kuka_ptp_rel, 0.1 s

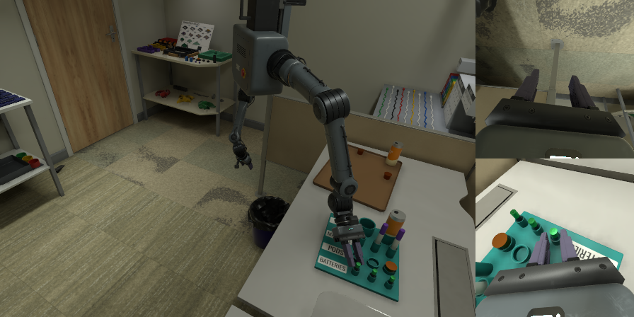R joints 53 95 -127 84 -16 -46 0, 78 -845 771, -8 -81 -58, -100 10 0, 24. L joints 8 19 -125 58 34 -62 131, 69 224 441, 42 28 -87, -56 83 0, 60. Torso joints 403. Base. Camera -517 -1295 1581, 27 79 -56, 96 -29 4

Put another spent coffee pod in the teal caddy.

R: PTP_REL {A1 0.58, A2 2.60, A3 1.90, A4 2.38, A5 -0.67, A6 -0.82, A7 -2.32}
R: GRIP(54.9)
L: PTP_REL {A1 -0.07, A2 -0.09, A3 0.01, A4 -0.12, A5 -0.03, A6 0.02, A7 0.04}
